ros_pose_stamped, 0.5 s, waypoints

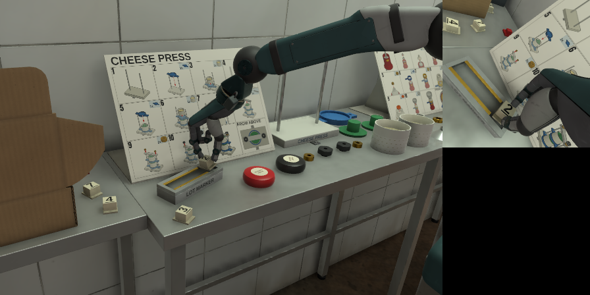R 289 -567 60, -1 13 -99, 30 -94 -13, 11, tips 15 27 125, 15 63 125, 7 44 67. Base. Camera 831 17 430, -65 -64 -40, -72 69 5
pose: {position: {x: 0.2886, y: -0.5667, z: 0.0596}, orientation: {x: -0.986, y: -0.154, z: -0.003, w: 0.065}}
gripper: {position: 0.0113}
thumb: {thumb_x: 0.0154, thumb_y: 0.0270, thumb_z: 0.1245}
index: {index_x: 0.0152, index_y: 0.0626, index_z: 0.1253}
middle: {middle_x: 0.0068, middle_y: 0.0439, middle_z: 0.0672}
base: {forward: 0.0000, left: 0.0000, turn_left: 0.000}

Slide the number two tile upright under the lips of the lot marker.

pose: {position: {x: 0.2859, y: -0.5645, z: 0.0494}, orientation: {x: -0.989, y: -0.149, z: -0.018, w: 0.001}}
gripper: {position: 0.0000}
thumb: {thumb_x: 0.0158, thumb_y: 0.0325, thumb_z: 0.1235}
index: {index_x: 0.0155, index_y: 0.0584, index_z: 0.1245}
middle: {middle_x: 0.0066, middle_y: 0.0439, middle_z: 0.0666}
